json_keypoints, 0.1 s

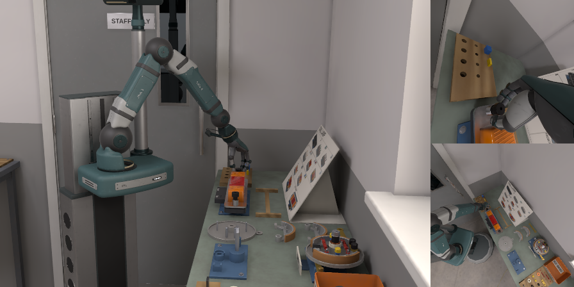R 166 490 71, 12 -12 -99, 3 99 -12, 31, tips 14 24 124, 24 70 125, 6 70 125. Base. Camera 1561 -792 627, -75 62 -23, 64 77 1
{"arm": {"points": [152.2, 504.3, 189.0, 165.6, 464.4, 73.8, 167.4, 515.0, 67.8], "thumb": [14.2, 23.8, 123.8], "index": [23.7, 69.8, 125.2], "middle": [6.5, 69.7, 124.7]}, "base": [0.0, 0.0, 0.000]}

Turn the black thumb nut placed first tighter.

{"arm": {"points": [127.5, 500.4, 183.9, 170.9, 465.3, 74.6, 158.4, 514.4, 65.9], "thumb": [14.6, 23.7, 123.9], "index": [23.9, 69.1, 125.2], "middle": [6.5, 69.6, 124.8]}}
